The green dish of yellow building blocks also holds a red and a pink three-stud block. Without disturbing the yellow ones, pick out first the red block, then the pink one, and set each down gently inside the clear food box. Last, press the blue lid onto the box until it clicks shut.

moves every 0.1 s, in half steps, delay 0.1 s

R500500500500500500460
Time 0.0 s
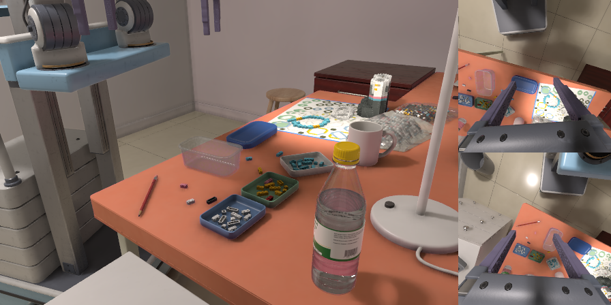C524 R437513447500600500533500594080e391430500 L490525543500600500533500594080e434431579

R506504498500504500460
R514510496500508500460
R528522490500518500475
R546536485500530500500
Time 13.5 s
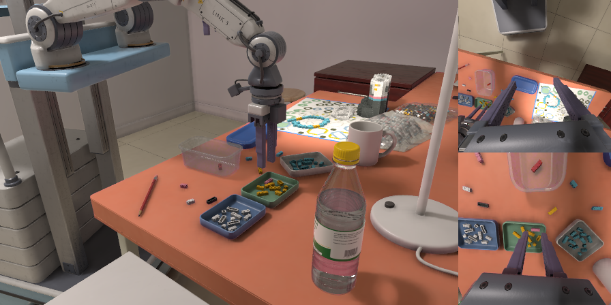C524 R521587439500600500566500575027e463488466 L490525543500600500533500594080e434431579

R498520501
R496536502500496500500
R496544502
R496542502
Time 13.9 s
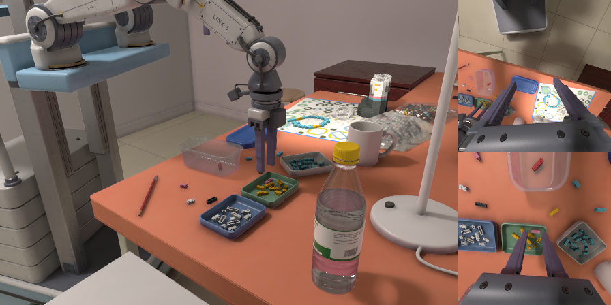C524 R521590440500600500565500576030e463489466 L490525543500600500533500594080e434431579

R499534503
R502524504
R502520506
R502516504
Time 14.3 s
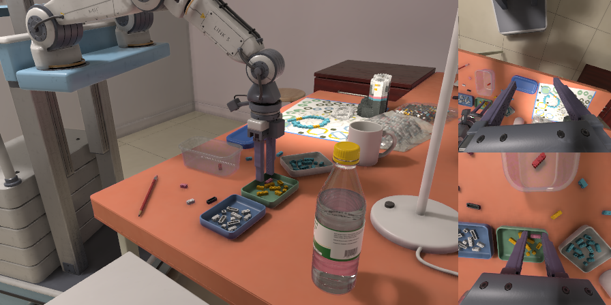C524 R520596440500600500565500576030e464493466 L490525543500600500533500594080e434431579

R501512502
R500510500
R500508500
hold
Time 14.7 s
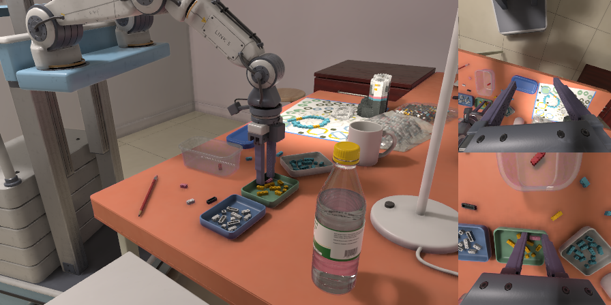C524 R521598440500600500565500576030e464494466 L490525543500600500533500594080e434431579

hold
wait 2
R500500500500500500496
hold
R500500500500500500496
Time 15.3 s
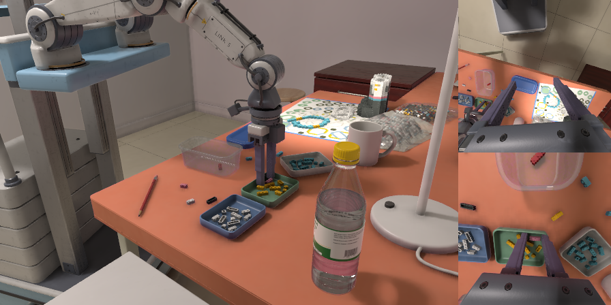C524 R521599440500600500565500576026e465495466 L490525543500600500533500594080e434431579

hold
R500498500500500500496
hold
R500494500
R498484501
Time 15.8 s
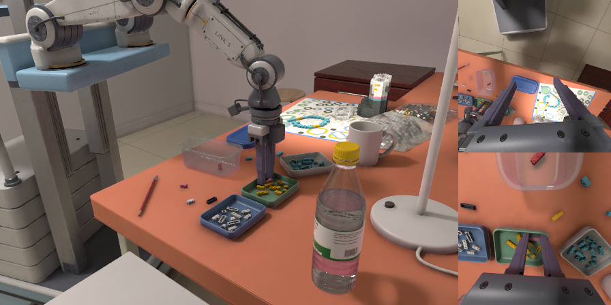C524 R521598440500600500565500576023e465495466 L490525543500600500533500594080e434431579

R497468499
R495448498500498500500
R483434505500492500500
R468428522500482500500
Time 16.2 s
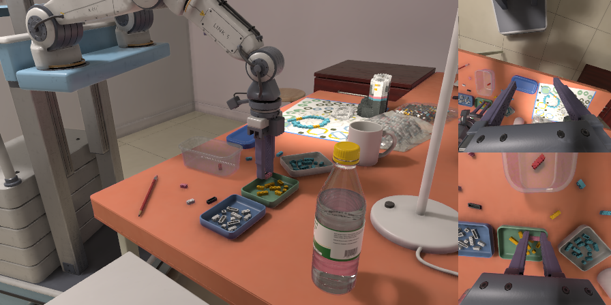C524 R520593440500600500565500576023e464492466 L490525543500600500533500594080e434431579

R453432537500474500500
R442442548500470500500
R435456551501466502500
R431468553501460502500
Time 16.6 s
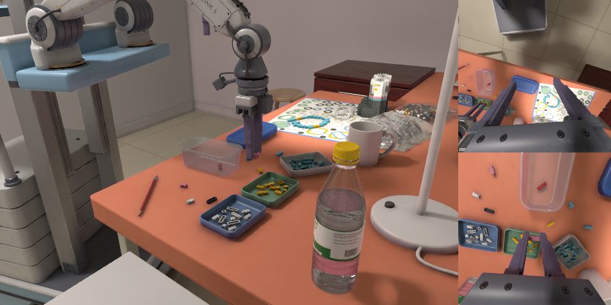C524 R513583446501600500554500584024e459477469 L490525543500600500533500594080e434431579

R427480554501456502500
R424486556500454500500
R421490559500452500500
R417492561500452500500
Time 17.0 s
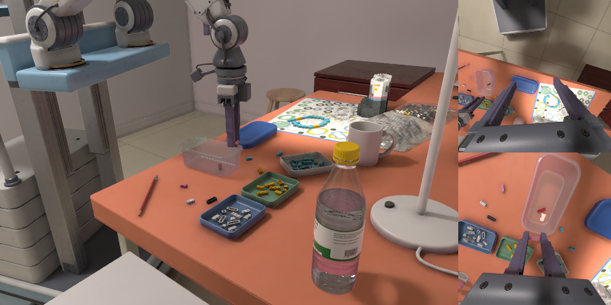C524 R501579454500600500532500595024e453465474 L490525543500600500533500594080e434431579

R419494560500452500500
R422496557500452500500
R432500550501458502500
R443508541501468502500
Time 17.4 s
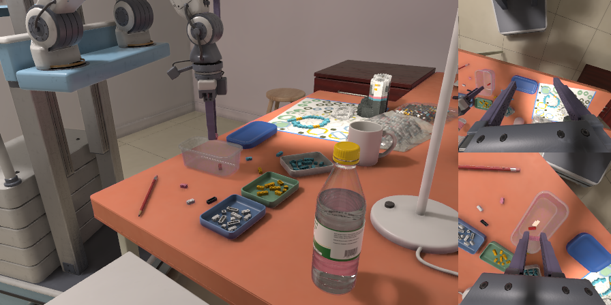C524 R488578464501600500505500600023e448456478 L490525543500600500533500594080e434431579

R460514528501478502500
R475516517
R489514509
R495510504
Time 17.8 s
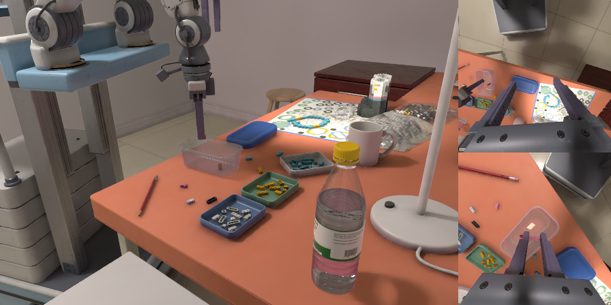C524 R482580468500600500493500600023e446454481 L490525543500600500533500594080e434431579

hold
hold
hold
R500514500
R500528500
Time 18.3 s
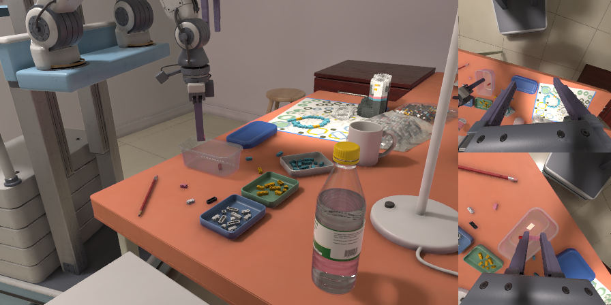C524 R482581469500600500493500600023e446454481 L490525543500600500533500594080e434431579

R498554501
R498572501
R498576501
R498566501
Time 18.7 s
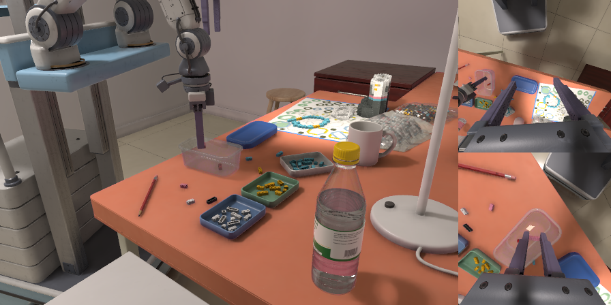C524 R481588469500600501493499600023e450459479 L490525543500600500533500594080e434431579

R500546500
R500532500
R500520500
R500512500
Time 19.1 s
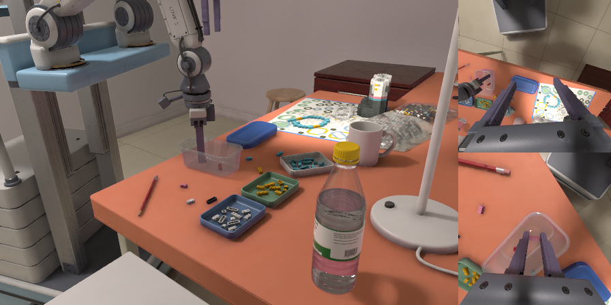C524 R481597469500600501493499600023e455465478 L490525543500600500533500594080e434431579

hold
hold
hold
R500502500500500500510
R500502500500500500504
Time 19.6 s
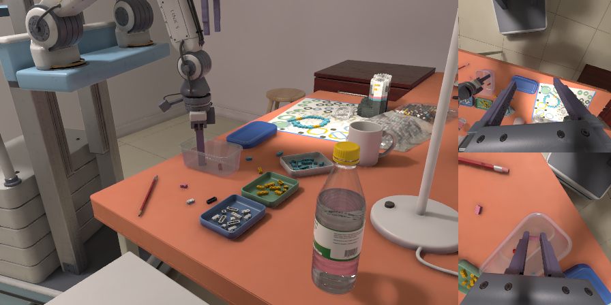C524 R481599469500600500493500600023e456466477 L490525543500600500533500594080e434431579

hold
hold
R500492500 L500500506
R497482499 L501500517
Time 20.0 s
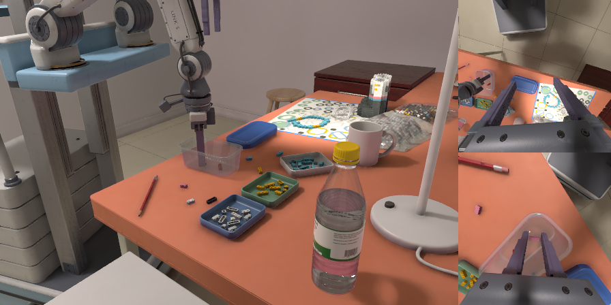C524 R481599469500600500493500600027e456467477 L490525543500600500533500594080e434431579

R498462501 L503500538
R498438501 L505498563
R502418504 L507498590
R506406510 L509500615
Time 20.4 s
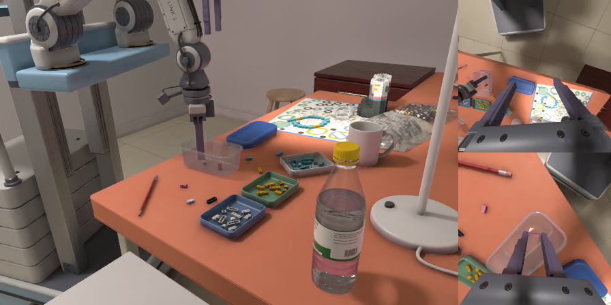C524 R481592469500600500493500600027e454463478 L491525550500600500533500594080e432431581

R515416526497492499500 L511500624
R527436549494478496500 L509500620
R539462573491466493500 L508500601
R551480589491458493500 L505500574
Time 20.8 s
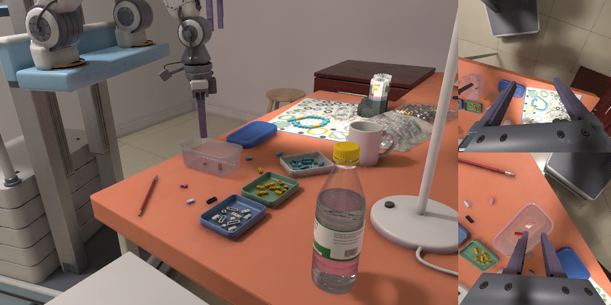C524 R484580474501600498487502599027e447454483 L492525569500600499533501594080e428430585

R556490598490454491500 L504500546
R560494603490454491500
R559496605490454491500 L500500511
R560496607490454491500
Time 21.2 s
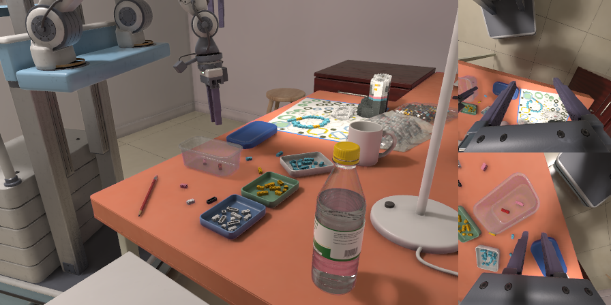C524 R493578489507600493463509592027e448453494 L493525577500600500533500594080e427430586

R560498607490454491500
R559498605490454491500
R557502600490454491500
R551508591490454491500
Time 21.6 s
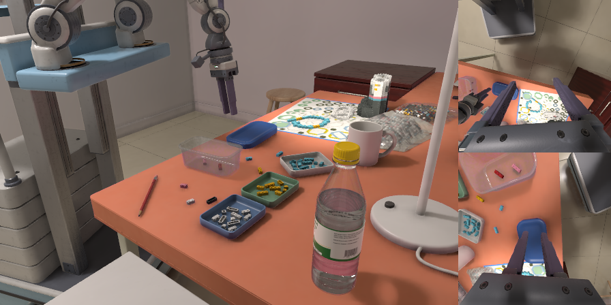C524 R503577506513599490441516579027e450455506 L493525577500600500533500594080e427430586

R542520575491462493500
R532530556493476494500
R519534535497488497500
R510530520
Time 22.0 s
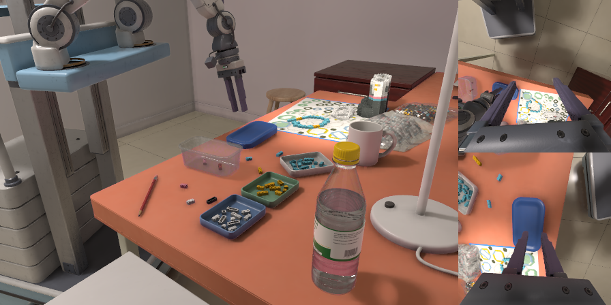C524 R509581518519597488428522566027e453460514 L493525577500600500533500594080e427430586

R506522508
R502514504
hold
hold
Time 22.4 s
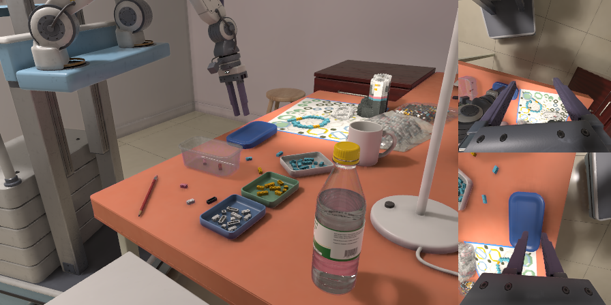C524 R510584519519597488427522565027e455463516 L493525577500600500533500594080e427430586

hold
R497508499502500499500
R497518499
R496536500502498499500
R496548500501498497500
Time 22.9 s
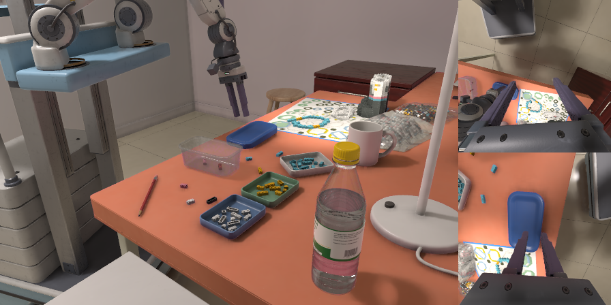C524 R510585519520597489427522565027e456464516 L493525577500600500533500594080e427430586

R496550500
R497542499
R500530500502500499500
R500520500
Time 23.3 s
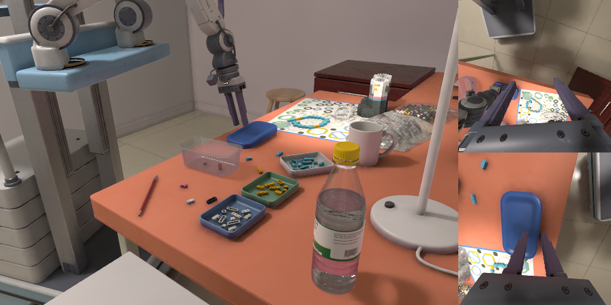C524 R509593519521597489427523564027e459468517 L493525577500600500533500594080e427430586

R500512500
hold
R500504500
hold
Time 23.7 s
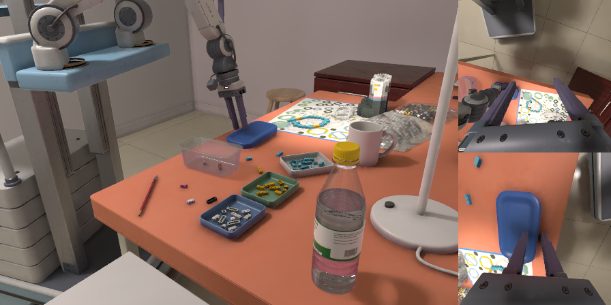C524 R509595519521597490427522564027e460470517 L493525577500600500533500594080e427430586

hold
hold
R500500500500500500497
hold
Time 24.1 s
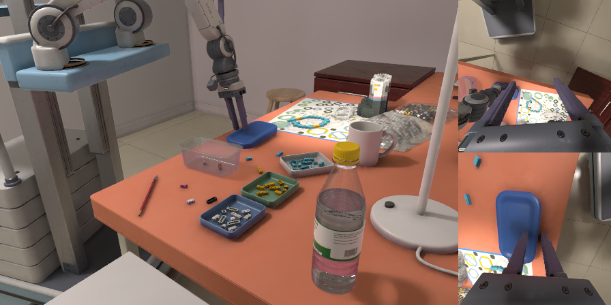C524 R510596519521597490427522564027e460470517 L493525577500600500533500594080e427430586

R500500500500500500497
R500500500500500500497
R500500500500500500497
R500500500500500500497
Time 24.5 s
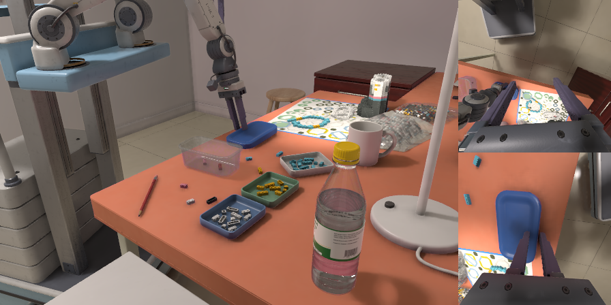C524 R510596519521597490427522564020e460470517 L493525577500600500533500594080e427430586

R500498500500500500497
R500498500500500500497
R500498500500500500497
R499500498500500500497
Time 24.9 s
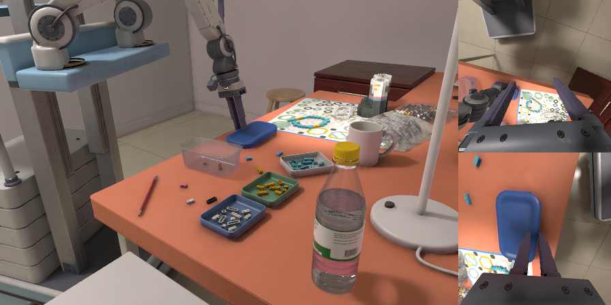C524 R510596519521597490427522564014e460470517 L493525577500600500533500594080e427430586

R500500500500500500497
R500500500500500500497
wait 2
R500498500
R499490498
R498478496
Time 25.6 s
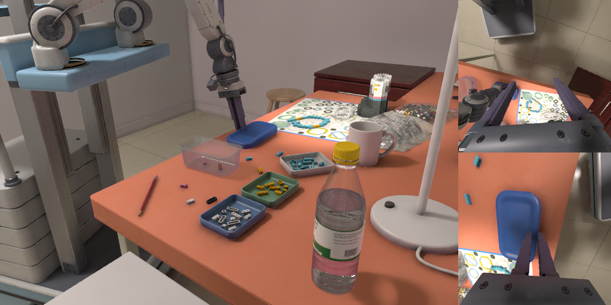C524 R510596519521597490427522564012e460470517 L493525577500600500533500594080e427430586

R496462486498510501500
R494448474496522502500
R491438463495534504500
R487432453495542504500
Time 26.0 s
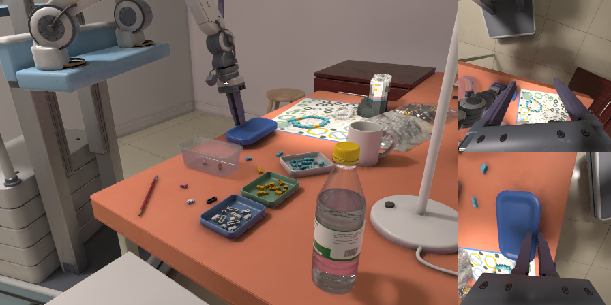C524 R509591518520597489430523567012e458467516 L493525577500600500533500594080e427430586

R485430448496548506500
R483432444495550504500
R484438442495550504500
R483446440493548505500
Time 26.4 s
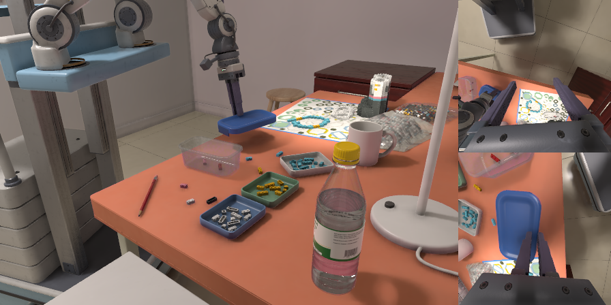C524 R507580510514597482448523582012e454460512 L493525577500600500533500594080e427430586

R483458444493548505500
R485470448494550507500
R485482450495550504500
R485490450495550504500
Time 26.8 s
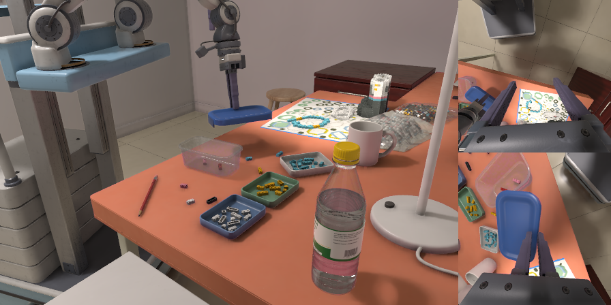C524 R504572501506597476471524593012e451457509 L493525577500600500533500594080e427430586

R483494449495548504500
R483496449493548505500
R485498448493550505500
R485500448493550505500
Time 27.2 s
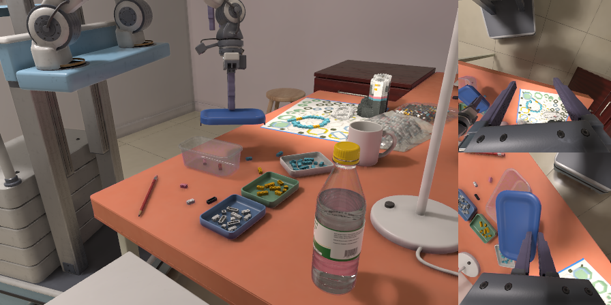C524 R502571492496596473497526596012e453458505 L493525577500600500533500594080e427430586

R483500449494550507500
R483500449495550504500
R484500451495548504500
R484500451495548504500
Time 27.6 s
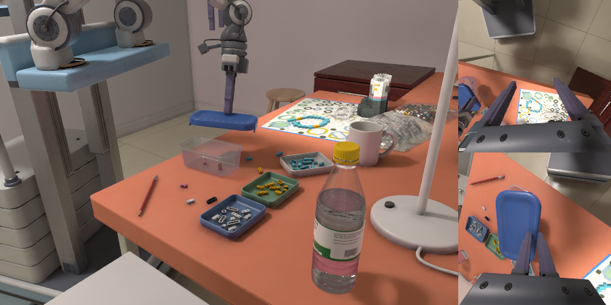C524 R499571484486595473523530593012e455460501 L493525577500600500533500594080e427430586

R487502458495546504500
R487504464495542504500
R490508472495528504500
R494508481
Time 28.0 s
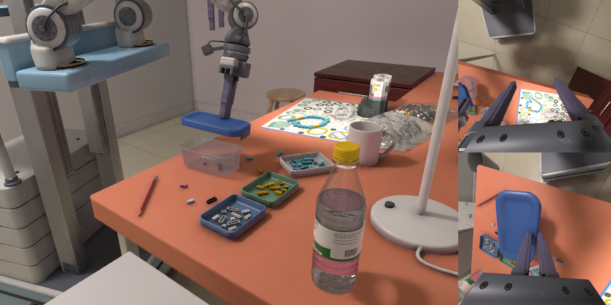C524 R497571477477594475545533583012e457463496 L493525577500600500533500594080e427430586

R497508488498506501500
R498506494500502500500
R498504496
hold
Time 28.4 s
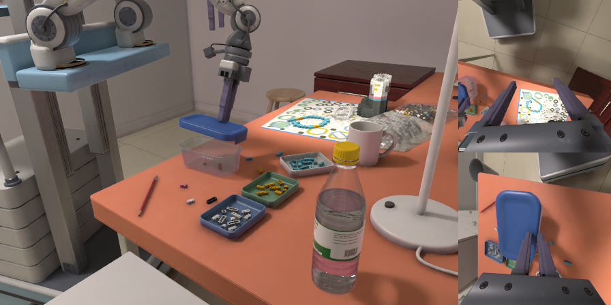C524 R496573474474594476550534579012e458464494 L493525577500600500533500594080e427430586

hold
hold
R501510502498500501500
R503522501497500503500
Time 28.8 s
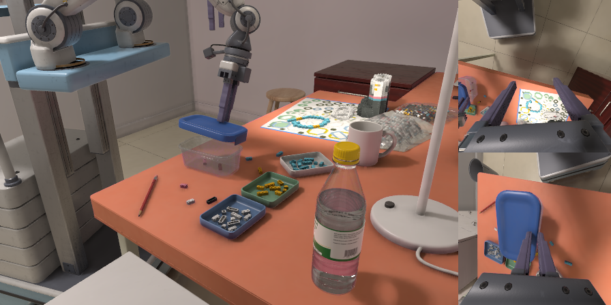C524 R496573474474594476550534579012e458464494 L493525577500600500533500594080e427430586

R503534501
R503540501
R500538500
R500532500
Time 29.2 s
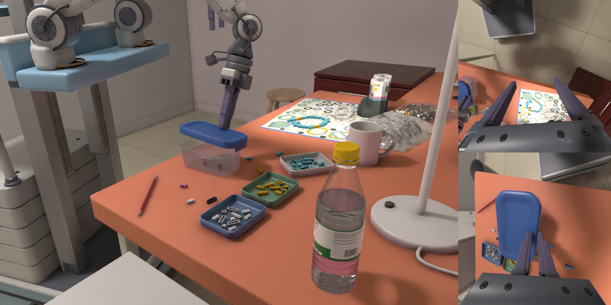C524 R496578474473593475550536579012e460468494 L493525577500600500533500594080e427430586

R498520501
R495510504
R492504506
R488502507
